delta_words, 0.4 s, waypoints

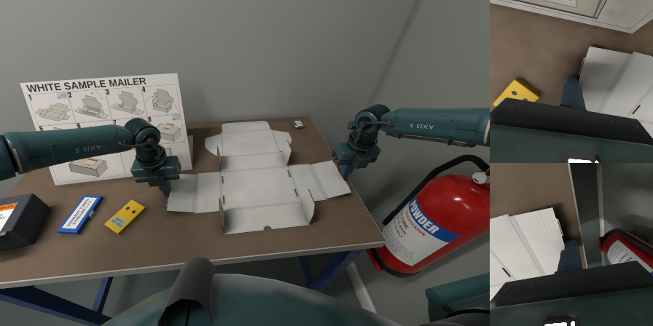R 315 488 438, 0 100 0, 99 0 11, 0. L -231 489 374, 0 100 0, 99 0 11, 0. Base. Head -11 45. Camera 1306, 0 70 71, 100 0 0

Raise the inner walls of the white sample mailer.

R left 18 up 38 near 3 L right 17 up 38 away 2 tipleft 1 B500500500
